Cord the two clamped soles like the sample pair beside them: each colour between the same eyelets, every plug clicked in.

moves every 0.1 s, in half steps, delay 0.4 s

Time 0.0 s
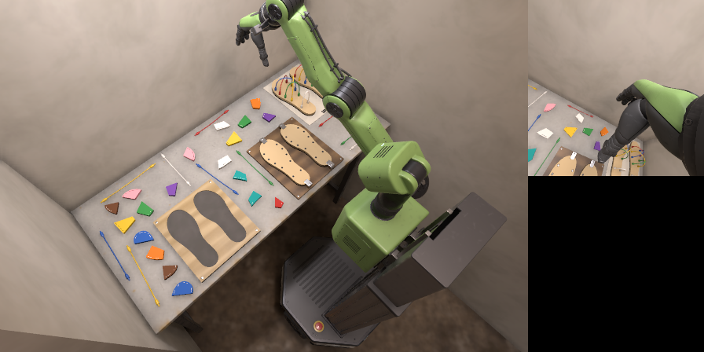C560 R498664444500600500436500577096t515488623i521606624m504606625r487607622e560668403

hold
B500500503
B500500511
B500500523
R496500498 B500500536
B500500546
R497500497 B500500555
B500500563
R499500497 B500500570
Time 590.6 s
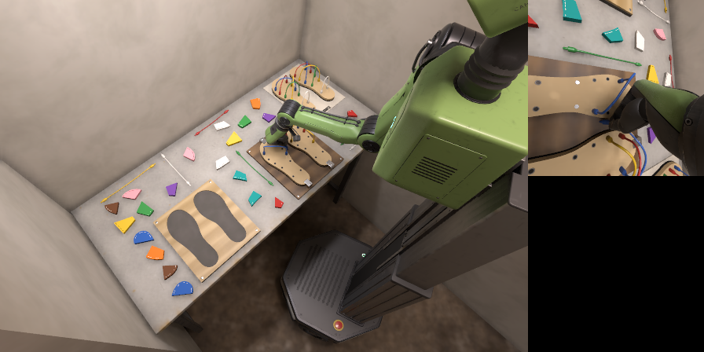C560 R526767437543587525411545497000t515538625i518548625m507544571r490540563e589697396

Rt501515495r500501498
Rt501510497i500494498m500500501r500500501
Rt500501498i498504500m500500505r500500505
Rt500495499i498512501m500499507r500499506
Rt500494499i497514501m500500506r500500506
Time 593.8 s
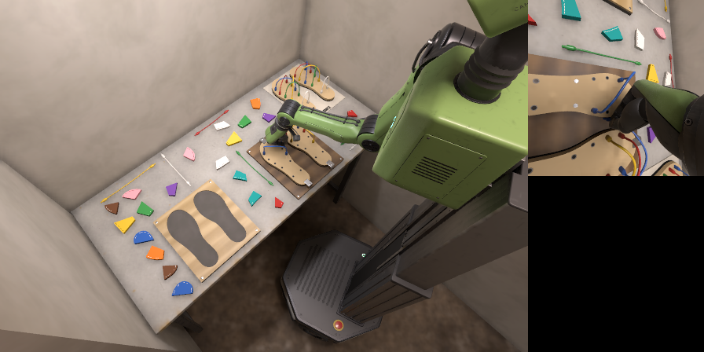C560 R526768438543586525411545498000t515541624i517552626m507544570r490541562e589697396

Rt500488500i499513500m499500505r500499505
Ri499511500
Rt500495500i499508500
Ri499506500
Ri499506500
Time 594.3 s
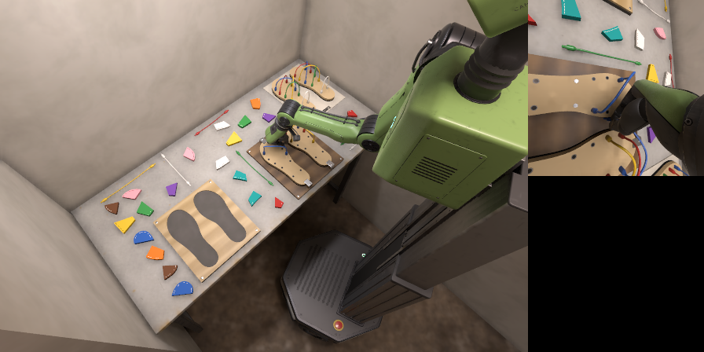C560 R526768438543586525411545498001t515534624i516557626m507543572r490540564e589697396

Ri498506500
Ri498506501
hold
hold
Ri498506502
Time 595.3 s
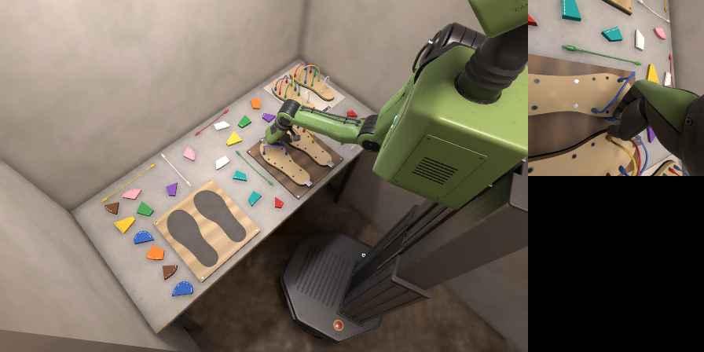C560 R526767437543586525411545498009t515529624i515563625m506544574r490540566e589697396

R486444491i500497499
R492456494i500497499
R495472496
R498482499
hold
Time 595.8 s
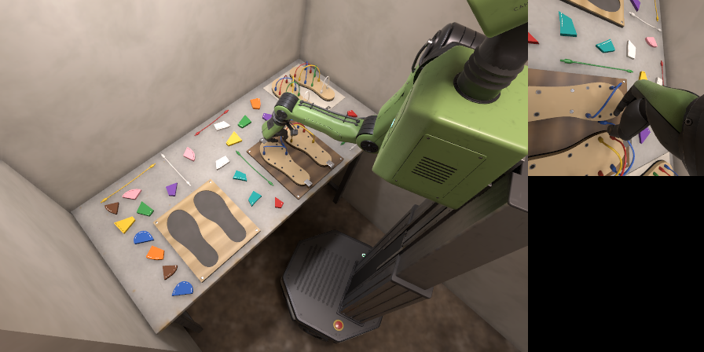C560 R522756436543587524410544497010t515530624i515566626m506544574r490540566e588697395

R500498500500500500500
hold
hold
R520504500505502504500i501500500
R543508502510504511500
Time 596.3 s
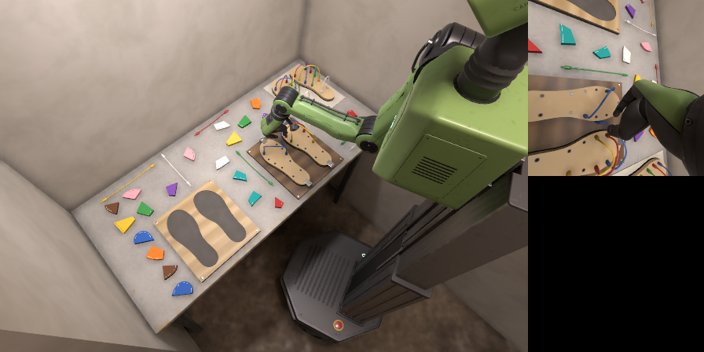C560 R522751435543587524411545497009t515530624i515564625m506544574r490540566e587697395

R572512502514508517500
R590510500519510522500
R599506495517512525500i499500500
R598500493514512526500
R597498490511510525500
R597496490508508526500
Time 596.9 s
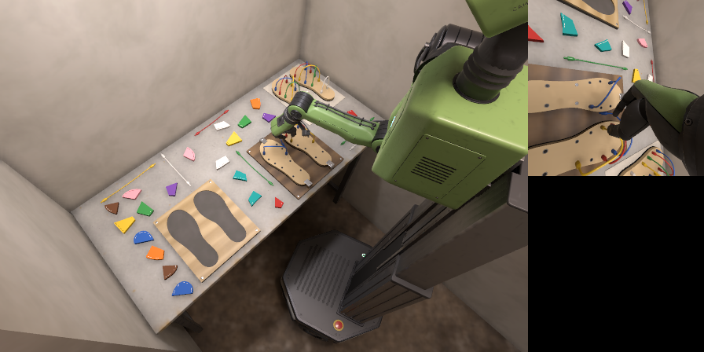C560 R535754436534589530406534505009t515530624i516564625m506544574r490540566e607699391

R597494490503506526500
R595494491500504524500
R580498498497500516500
R562500504497498512500
R541502508497498505500
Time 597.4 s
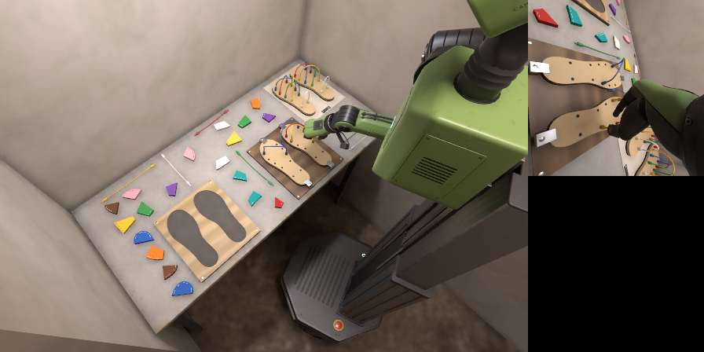C560 R560753433514592536402509516009t515530624i515564625m506544574r490540566e644688389

R524502505497498501500
R510500502
R502500501500500500500
hold
hold
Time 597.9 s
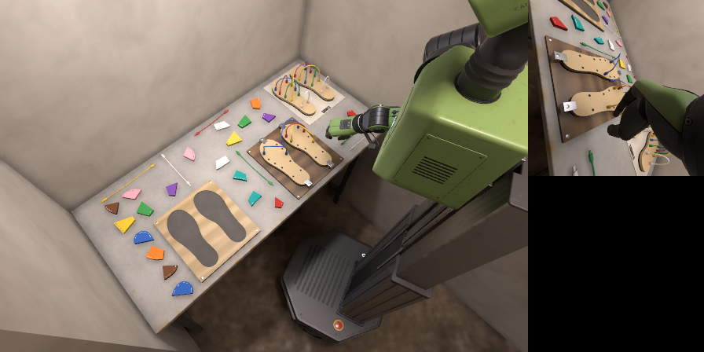C560 R575753433505594533401500515009t515530624i515564625m506544574r490540566e660674397

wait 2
B500500502
B500500511
B500500524
B500500538
B500500549
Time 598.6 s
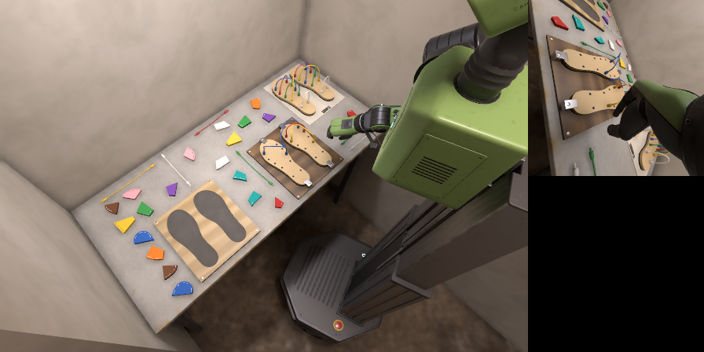C560 R575753433505594533401500515009t515530624i515564625m506544574r490540566e660674397

R498500499 B500500558
B500500566
B500500572
R498498499 B500500577
B500500578
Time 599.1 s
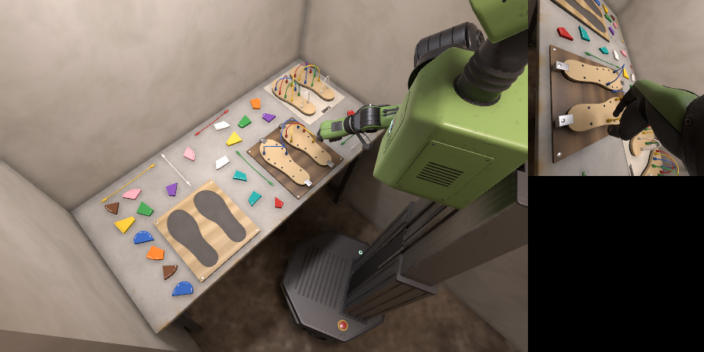C560 R561753429500594534400500500009t515530624i515564625m506544574r490540566e650674406

B500500578
B500500575
R501500498 B500500571
B500500564
B500500556
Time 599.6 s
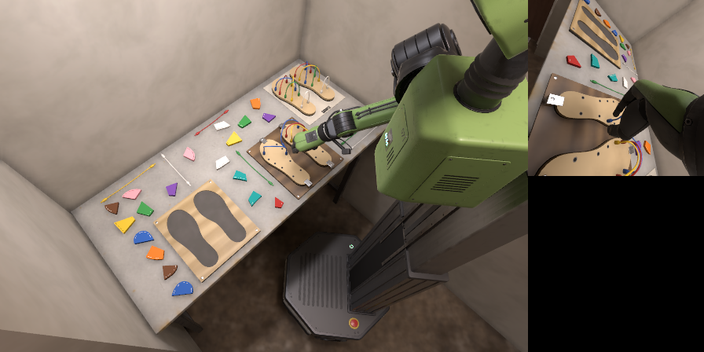C560 R537753415491594532404500472009t515530624i515564625m506544574r490540566e629674417

B500500545
R502500501 B500500533
B500500521
R501500503
hold
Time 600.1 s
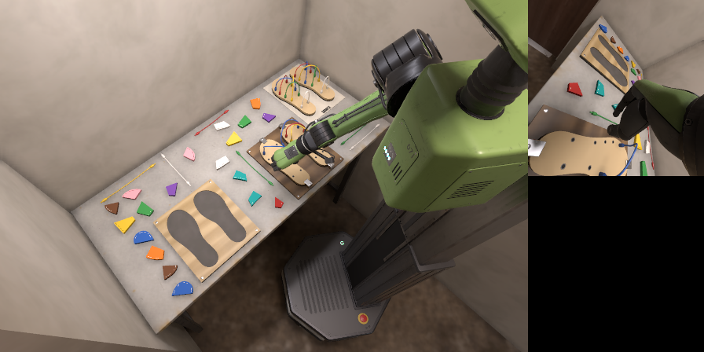C560 R520753399484594530413500452009t515530624i515564625m506544574r490540566e610674422

hold
hold
hold
hold
R487484509499500502500
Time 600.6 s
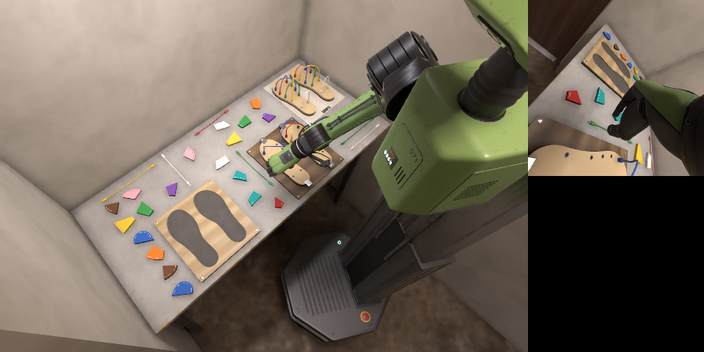C560 R518753397483594529414500448009t515530624i515564625m506544574r490540566e607674423

R475468526
R469468556501498503500
R469478585502494501500
R475488601501494498500
R483500604500494496500
R496514599500494496500
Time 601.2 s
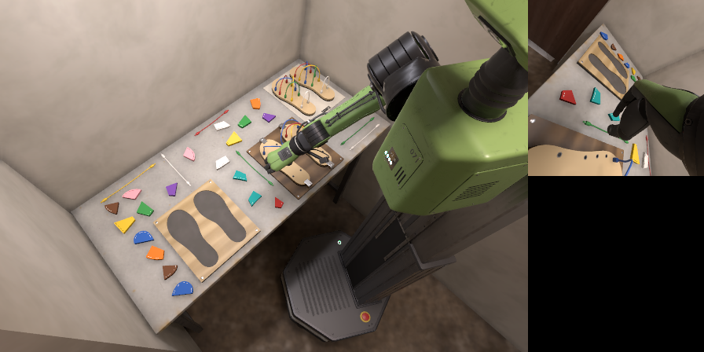C560 R515748400481594529414499448009t515530624i515564625m506544574r490540566e601668432

R514524594498496495500
R537538581498500495500
R557548562497504497500
R565552535496506498500
R559544514496506500500
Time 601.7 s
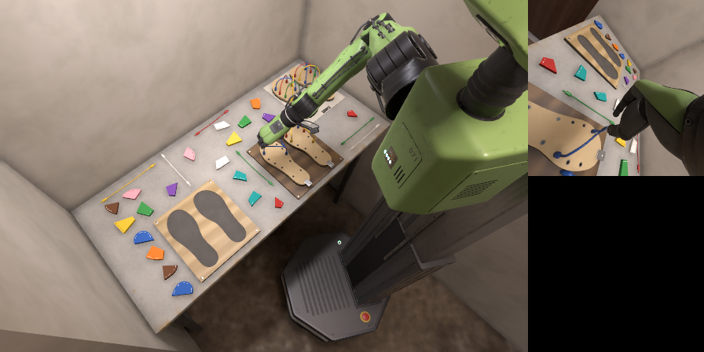C560 R511748427483595527418501443009t515530624i515564625m506544574r490540566e586649450

R543532502
R528520497498502499500
R514510498
R507506499
hold
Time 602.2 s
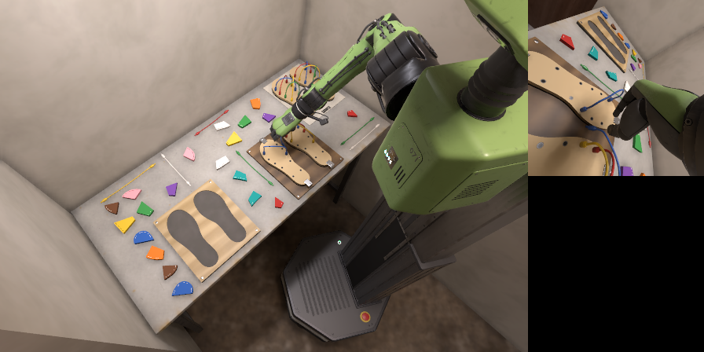C560 R526760438486596524416501446009t515530624i515564625m506544574r490540566e594654445

hold
hold
hold
R495508502501502503500
R491518505502504505500t500504499i500496499m500500499r500500499
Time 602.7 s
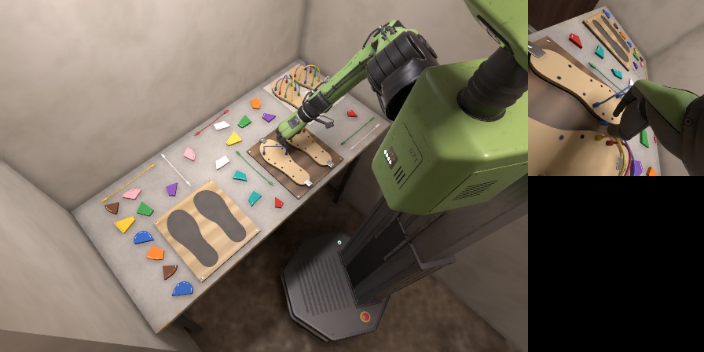C560 R528762438486596524415501447009t515530624i515564625m506544574r490540566e596655444

R490524507503504508500t500501500i500498500m501500500r499500500
R490526507503502508500t500503499i500497499r500500499
R494520504502502505500t501506498i501494498m500500498r500501498
R497514503501502503500t501500500i500499500m499500500r501500500
Rt501503500i501497500m500500499r500500499
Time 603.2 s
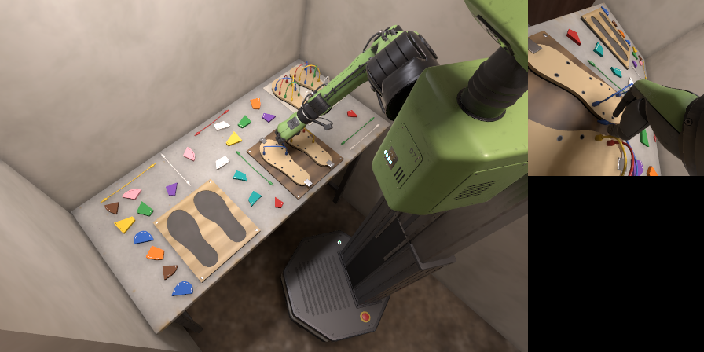C560 R527765439483595525414499448006t515532624i516562625m506543573r490540566e596660441

R499504502t501505499i501495499m500500497r500500497
Rr500500497
R500502500500500500500t499500501i499500501m500500502r500500502
Rt499498502
Ri499502502
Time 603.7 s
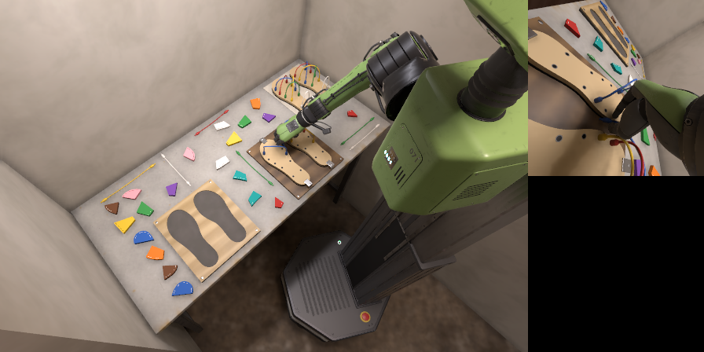C560 R526769440481595526414497449000t516536623i517557624m506543572r490540564e597664438

Rt500502501i500498501
Rt500504500i501496500
Rt500505500i501495500
Rt500505500i501494499
Rt500501500
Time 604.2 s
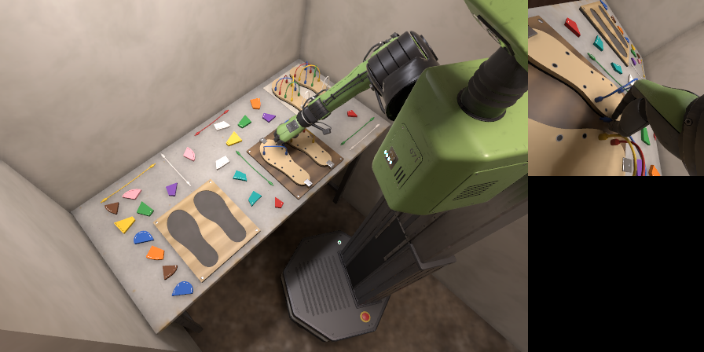C560 R526769440481594527414497450000t515537624i516557625m506543574r490540566e597664438

Rt500500499i501493498
hold
hold
Rt500505499i501497499
Rt500510497i501493497m500500498r500500498
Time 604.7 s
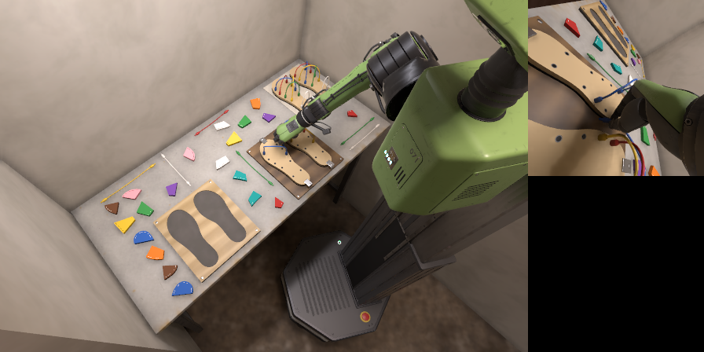C560 R526769440481594526414497449000t515539625i516554626m506543574r490540566e597664438

Rm500500497r500500497
Rm500500497
Rm500500497r500500497
Rm500500497r500500497
Rm500500497
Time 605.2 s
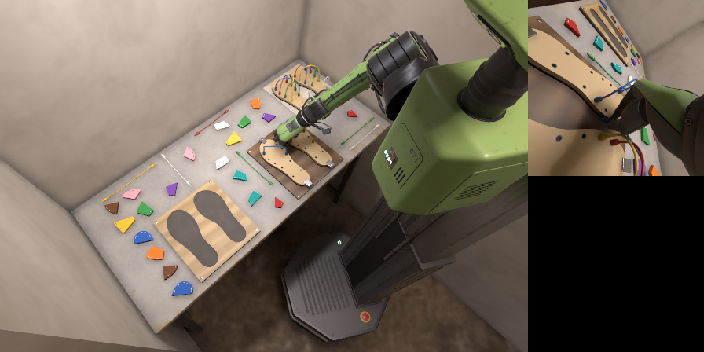C560 R526769440481594527414497450000t516539624i516553626m506544572r490540564e597664438

Rm500500497r500501498
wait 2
R499492502500496500500
R497484505501488503500
R498470508500478504500
R501458507499468506500
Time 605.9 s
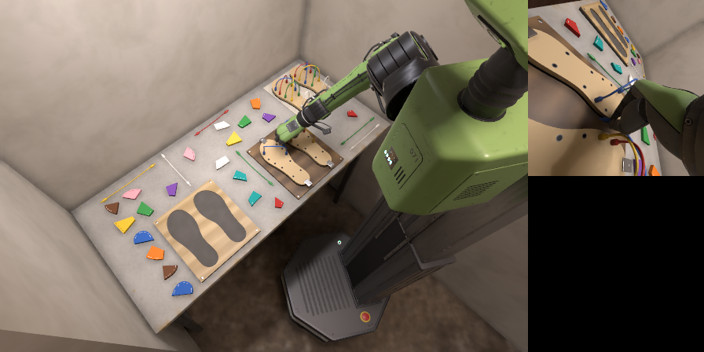C560 R526769440481594527414497450000t516539624i516553626m506544567r490541560e597664438

R507456499498464508500
R514462493496462509500
R521468488496464514500
R527474484495464515500
R534478485496466518500
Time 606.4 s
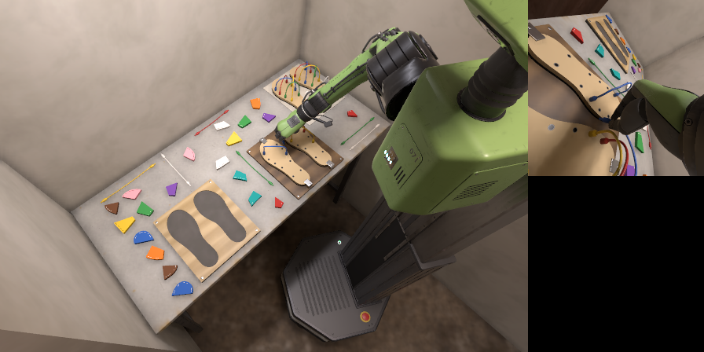C560 R525762441473594522425494434000t516539624i516553626m506544567r490541559e594655445

R535480486496470522500
R538486489499474526500
R539490492504476530500
R536496494506482534500
R532500497511486534500
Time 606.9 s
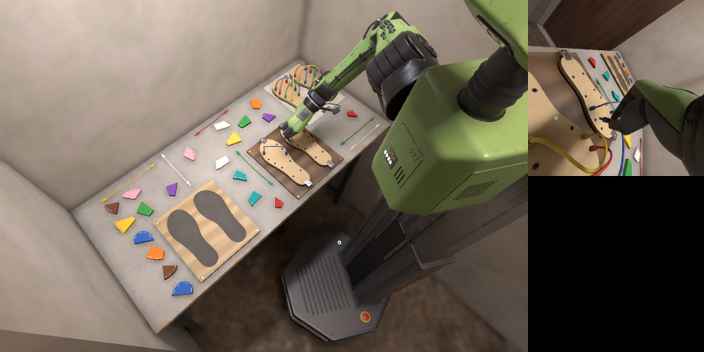C560 R531754437455589507451482414000t516539624i516553626m506544567r490541559e595651447

R529506500515490534500
R522512504518494533500
R515520505521498532500
R510526507525502527500
R504534506522506519500
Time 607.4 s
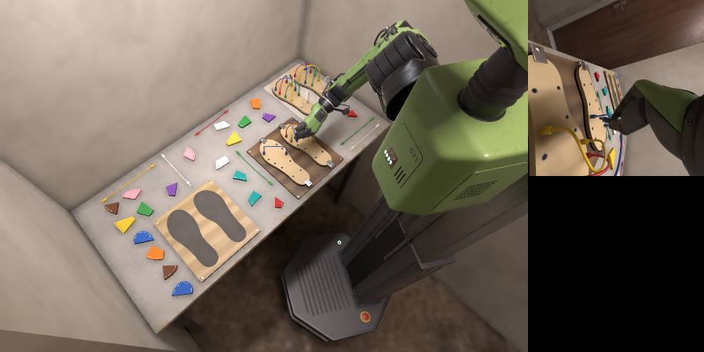C560 R540752435431572502474477406000t516539624i516553626m506544567r490541559e602657441

R500536504516510512500
R500532500508510506500
R499522497504508502500
R498512499
R500506500
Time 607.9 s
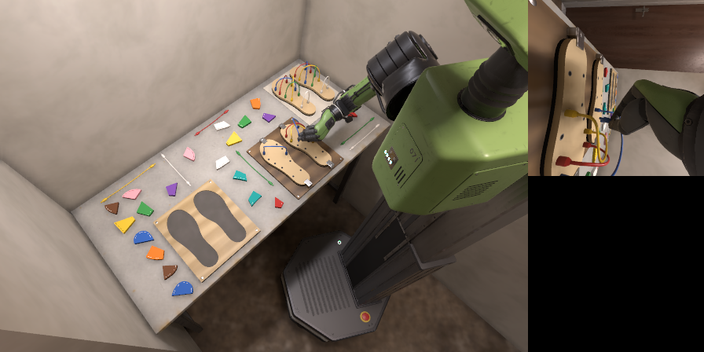C560 R543758437416552514477489403000t516539624i516553626m506544567r490541559e604668431

hold
hold
hold
hold
R500506500498504499500
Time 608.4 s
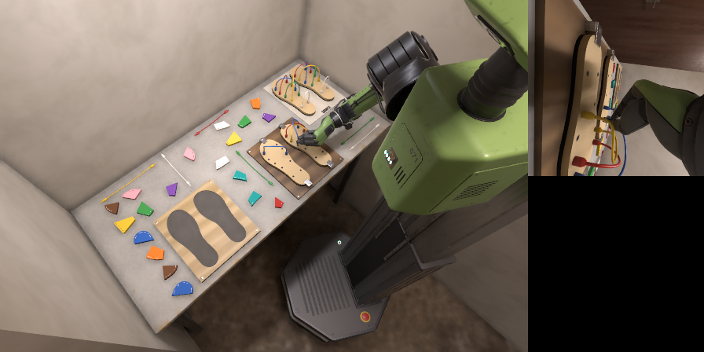C560 R542762437416550520473492404000t516539624i516553626m506544567r490541559e603672428

R498512499498506499500
R498512499
R501508498500504500500
R501506498
R501506498
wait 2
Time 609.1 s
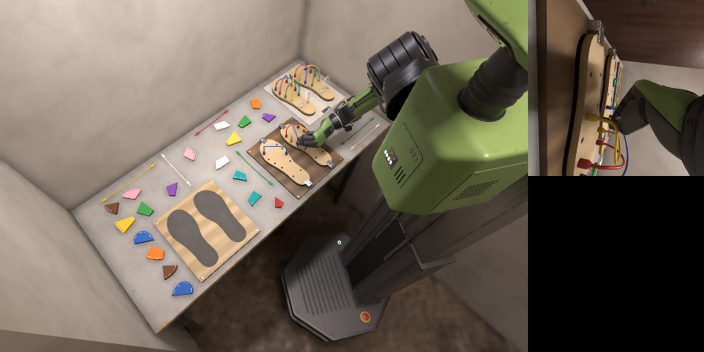C560 R542764438416550522470491405000t516539624i516553626m506544567r490541559e602674426

hold
R501502503
R503500503
R504500502
R504502502
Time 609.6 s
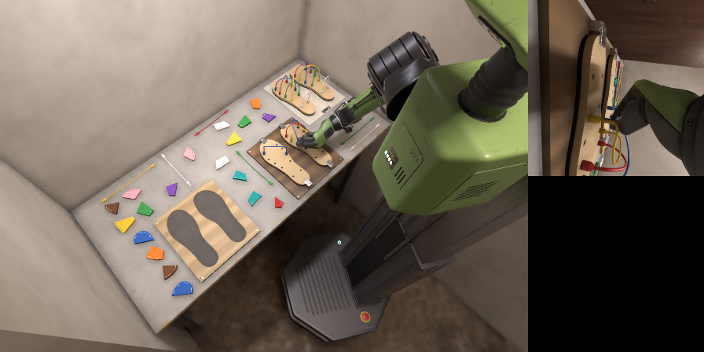C560 R542765437416550523469491405000t514539624i516553625m506544567r490541559e602674426

hold
R502504501
hold
hold
hold
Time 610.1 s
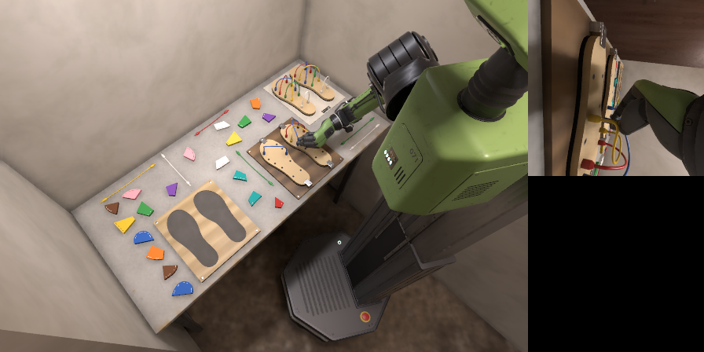C560 R543764438417550522469491405000t514539624i516553625m506544567r490541559e602674426

R499500502
R499498502
R502498501
R504498502
R502500501m500501499r500500499
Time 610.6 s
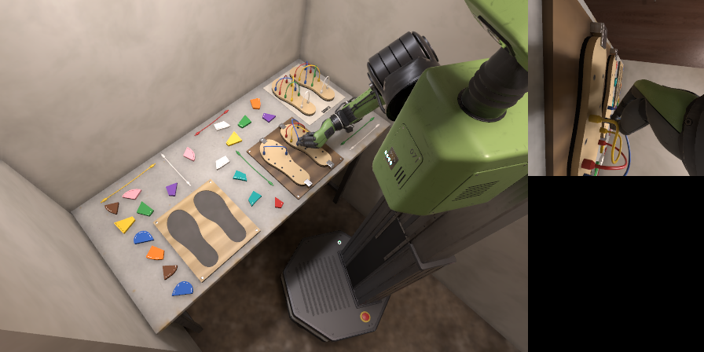C560 R543765438416550523469491405000t514539624i516553625m506544567r490541559e602674426

R501502498t502505499i501495499
R501504498m500500501r499500500
R500504500500502500500t502506498i501494498r500500501
R500504500t502507498i501493498m500500501
Rt502508498i501492497m500500499r500500499
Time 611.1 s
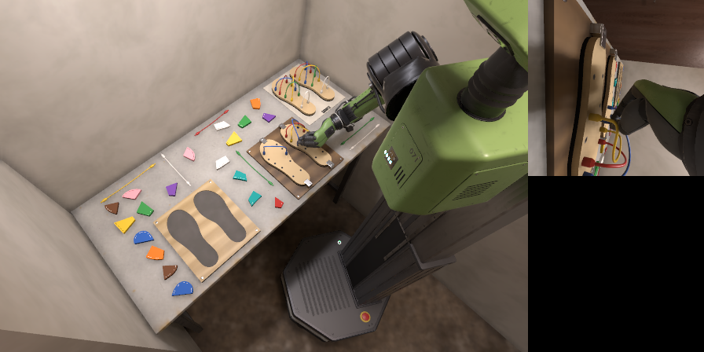C560 R543764438417550522469491405000t514539624i516553625m506544566r490541559e602674426

Rr500501499
Rt502508498i501493497m500500498r500501498
Rt503509497i502491497m500501498
Rt503510497m500501498r500501498
Rm500501498
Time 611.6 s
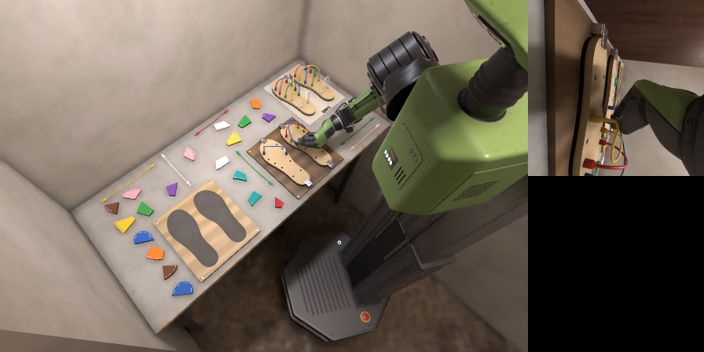C560 R543765438417551523469491405000t513541624i517551625m506544567r490542559e602674426

Ri501490496
Rm500500499r500500499
Rm500500499
hold
hold
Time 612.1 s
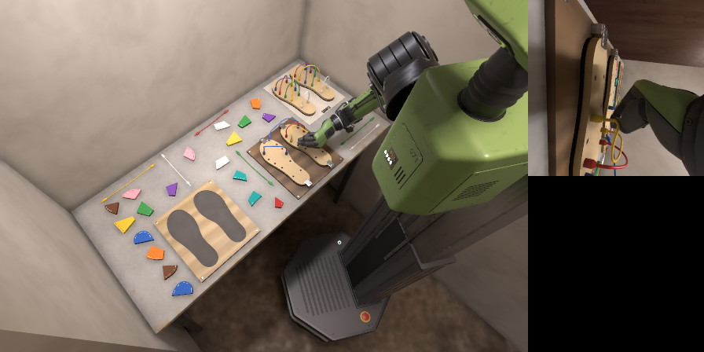C560 R543765438417551523469491405000t513542624i518551626m506545564r490543557e602674426

R503490493496498500500t503507497i501493497m500499501r500500501
R508476482488494497500t503498499i500502499m500499505r500499505
R503466466480492491500t502490500i499511500m500497509r500498508
R493460448474494486500t501489501i498512501m500499509r500499507
R470466436469498481500i498510501r500499505
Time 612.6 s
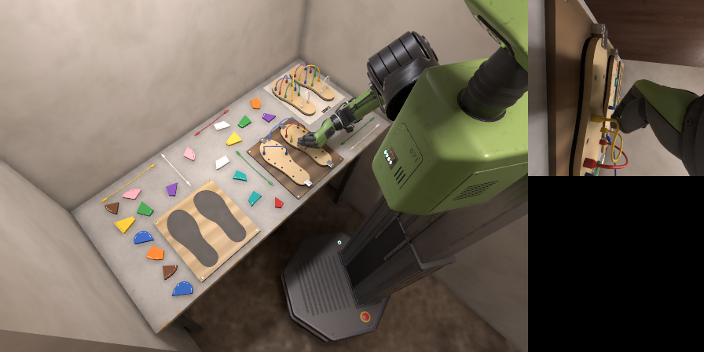C560 R543765438417551523469491405000t513542624i517551625m507545563r490543556e602674426

R446478431471506478500m500500502r500499503
R424488436475514477500m500500502
R410496443481520480500i500501500
R401500452484524482500
R399502462488528483500
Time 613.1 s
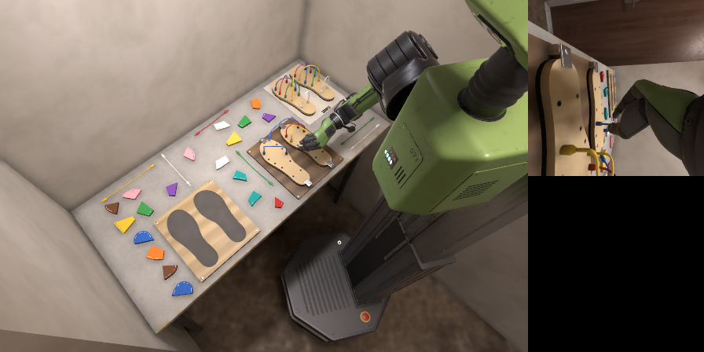C560 R540757425423564508470474408007t515531625i515563626m507543573r490541564e607664432

R396502472490530484500
R394502477491532487500
R391500483492532488500
R392498485494534489500
R393496488494534489500
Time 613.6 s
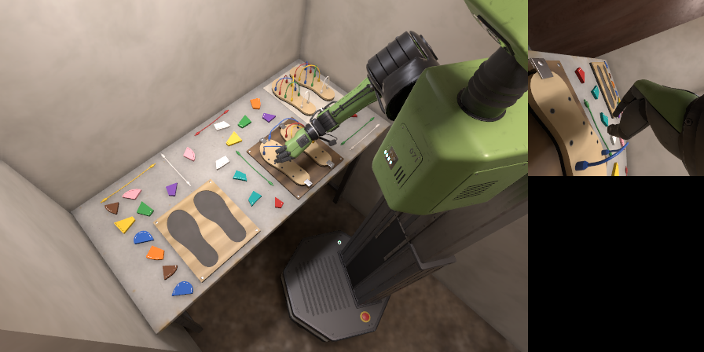C560 R519757413437577510449468420008t515530625i515564626m507543575r490540566e603669431

R392494490494536489500
R393494488492536488500
R393494488492534488500
R393496484495534487500
R392496476494532484500
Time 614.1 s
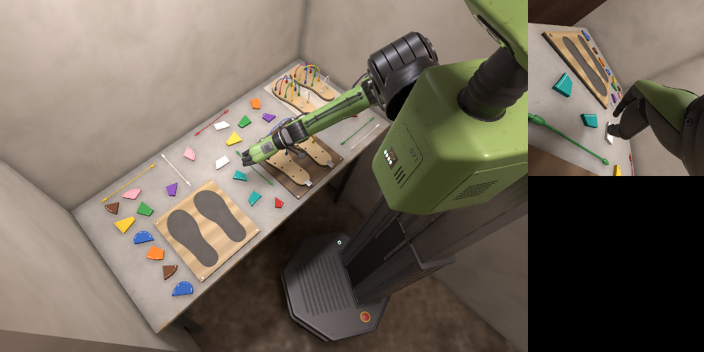C560 R488757409452585522422471444008t515530625i515564626m507543575r490540566e587683422

R405498472496524485500
R426502470498516486500
R452504476499508488500
R472502485500504491500
R488502492
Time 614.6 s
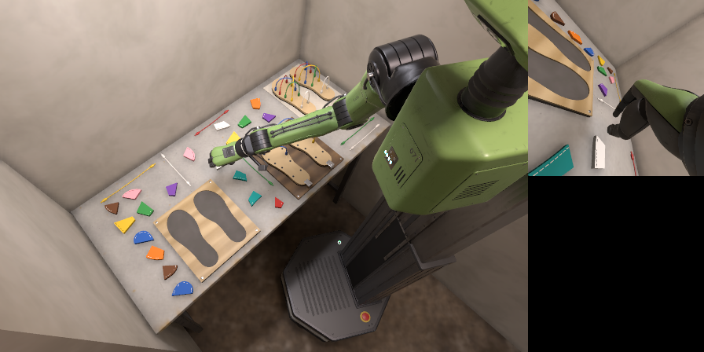C560 R460756404472592529406479473008t515530625i515564626m507543575r490540566e562692406

hold
hold
R500500500
B500500496
B500500487
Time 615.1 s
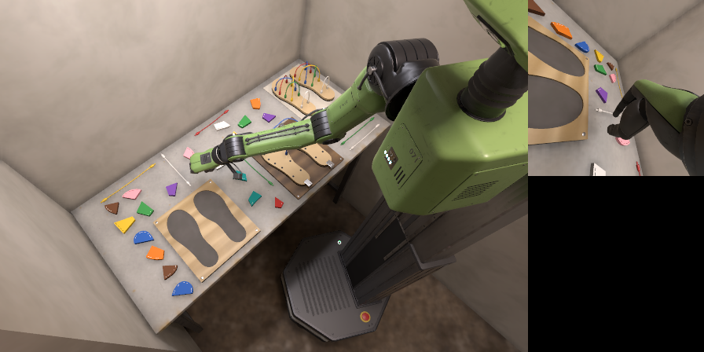C560 R451757399481594529403487479008t515530625i515564626m507543575r490540566e553693399

B500500473
R502500501 B500500460
R503500503 B500500449
R503500503500500500500 B500500440
B500500433
B500500427
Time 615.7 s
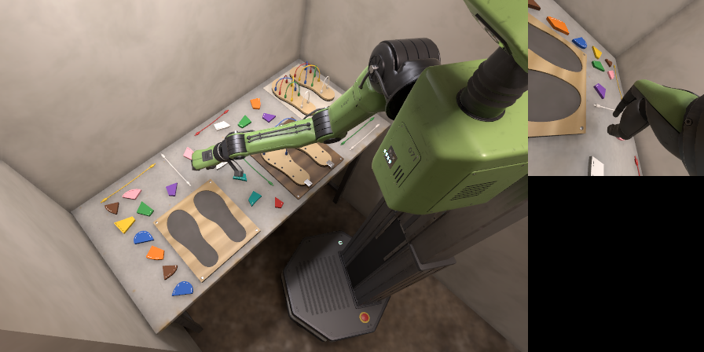C560 R454757407482594530402487484008t515530625i515564626m507543575r490540566e557693402

B500500424
B500500422
R502500501 B500500423
B500500426
R500498500 B500500431
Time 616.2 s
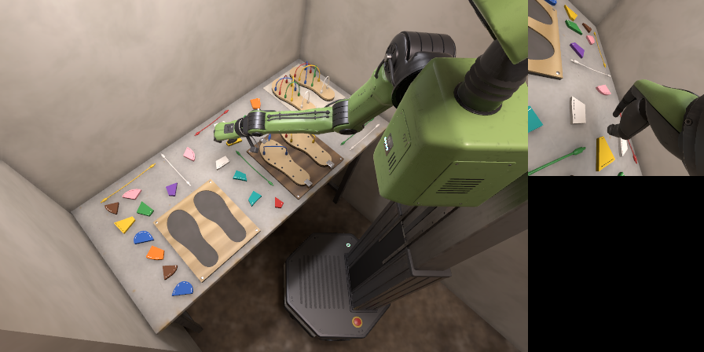C560 R476757439490594534401487507008t515530625i515564626m507543575r490540566e575693410

B500500438
B500500447
B500500457
R498500499 B500500469
B500500482
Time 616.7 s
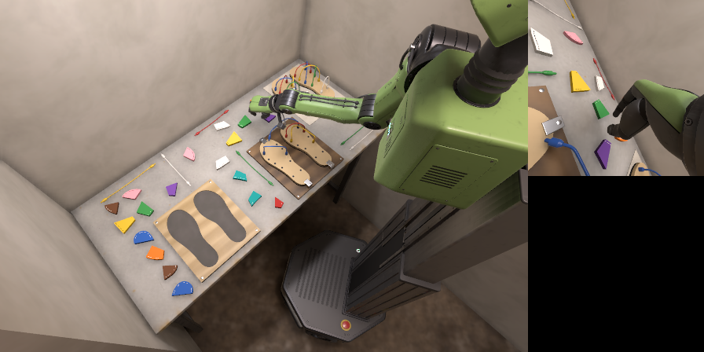C560 R508757468500594535407487534008t515530625i515564626m507543575r490540566e596693414

R496500498
hold
hold
hold
hold
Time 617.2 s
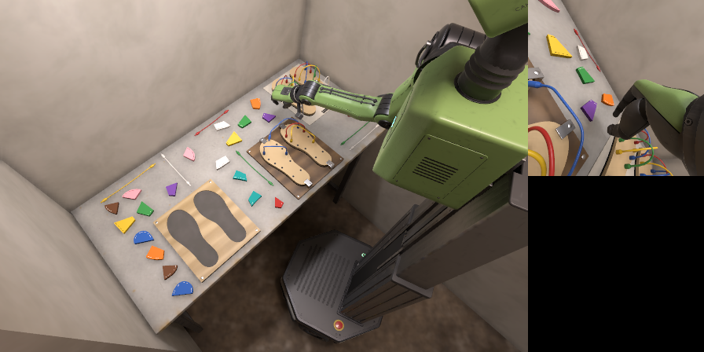C560 R525757478504594535412487545008t515530625i515564626m507543575r490540566e604693413

R491502482493502497500
R480504462486504491500
R468504441480506486500
R462504430474506484500
R461504422471506482500
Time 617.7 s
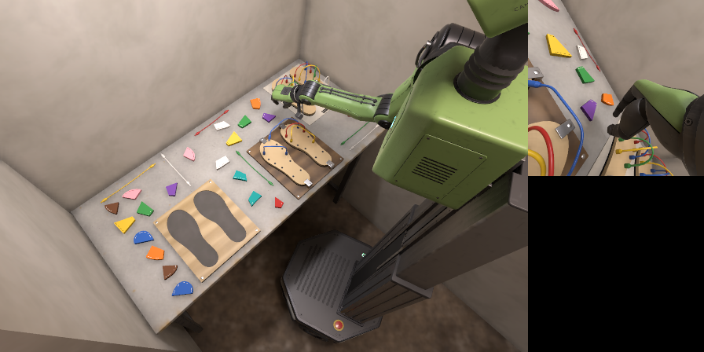C560 R525757478504594535412487545008t515530625i515564626m507543575r490540566e603693413

R463500423471506482500
R469498428474504484500
R473500439478504485500
R481500456483504490500
R487500472488502492500
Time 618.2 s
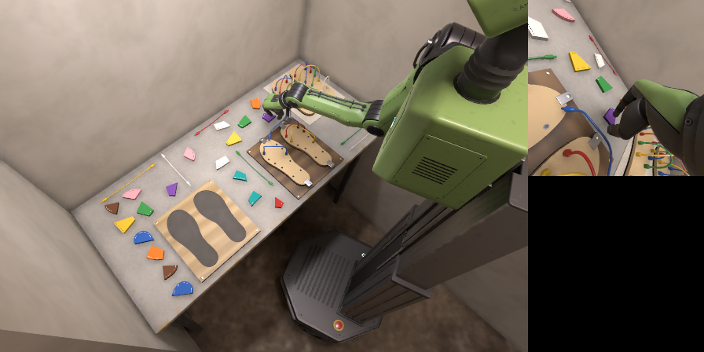C560 R516759460519597513414509550008t515530625i515564626m507543575r490540566e590695407

R492500483
R495500491496500498500
hold
hold
hold
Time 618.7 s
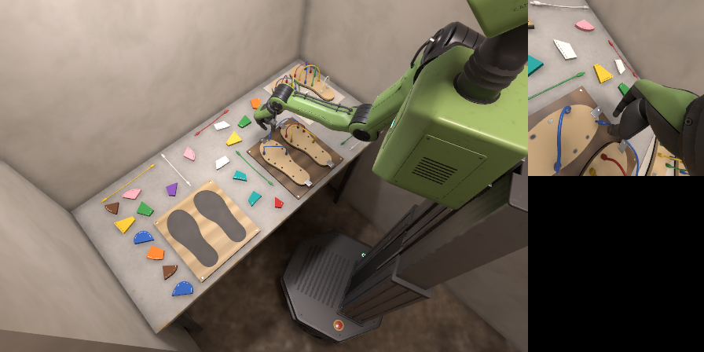C560 R512759447529596497417526550008t515530625i515564626m507543575r490540566e582694404

R499510502498502499500t500501500i500499500
R502520505499502497500
R505526504499502497500
R507526503i500499500
R505520503
